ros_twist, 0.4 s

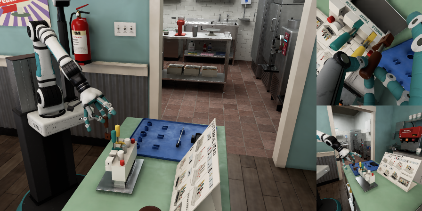R 575 9 233, 59 21 -78, -32 95 1, 17, tips 0 -17 146, 89 -29 145, 9 13 145, -10 13 146, -89 -29 145. Camera 1489 -606 756, -64 66 -39, 72 70 1

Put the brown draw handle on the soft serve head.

twist: {linear: {x: 0.135, y: -0.186, z: -0.013}, angular: {x: -0.02, y: 0.01, z: -0.05}}
gripper: {position: 0.002}
thumb: {thumb_x: 0.000, thumb_y: -0.005, thumb_z: 0.003}
index: {index_x: 0.000, index_y: 0.000, index_z: 0.000}
middle: {middle_x: 0.002, middle_y: 0.004, middle_z: 0.002}
ring: {ring_x: -0.002, ring_y: 0.004, ring_z: 0.004}
little: {little_x: 0.000, little_y: 0.000, little_z: 0.000}
